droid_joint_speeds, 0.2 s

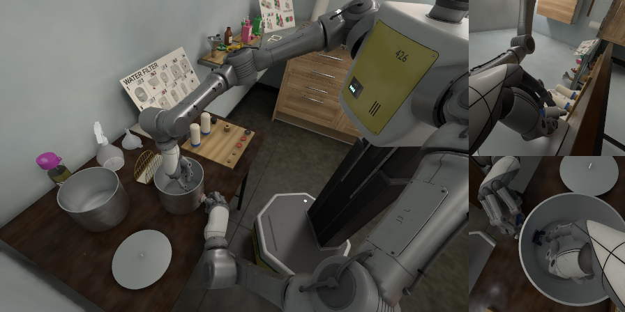R joints 66 14 -65 59 84 -85 3, 614 0 99, -60 -34 -73, 35 71 -61, 0, tips 27 86 101, 31 119 131, 5 43 70, -11 40 63. L joints 45 42 -100 68 27 65 -4, 558 97 43, 32 -81 -49, 34 58 -74, 13, tips 16 -36 134, 26 -67 135, 6 -64 135, -11 -47 60. Torso joints 784. Base. Camera 573 485 710, -13 -67 -73, -99 10 9

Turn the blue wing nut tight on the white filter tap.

[0.00, 0.00, 0.00, -0.01, 0.00, 0.00, -0.01, 1.00, 0.000, 0.000, 0.000, 0.000, 0.000, 0.000, 0.000, 0.000, 0.000, 0.000, 0.000, 0.000, 0.00, -0.02, -0.01, -0.03, 0.01, 0.04, 0.02, 1.00, -0.003, 0.023, 0.010, 0.001, -0.009, 0.005, 0.002, -0.015, 0.005, 0.000, 0.000, 0.000, 0.000, 0.000, 0.000, 0.00]
